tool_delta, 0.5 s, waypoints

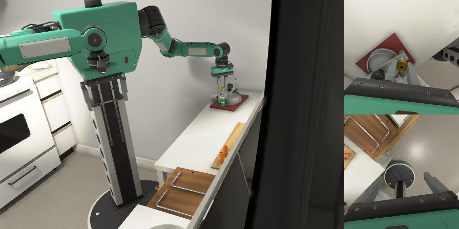R -250 354 878, 0 100 0, -88 0 -48, 110. L 218 593 1513, 0 100 0, -99 0 -17, 25. Base. Camera 724, -5 43 90, 99 11 0

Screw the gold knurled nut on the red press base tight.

R500500500 L500499500500500630475 B500500500
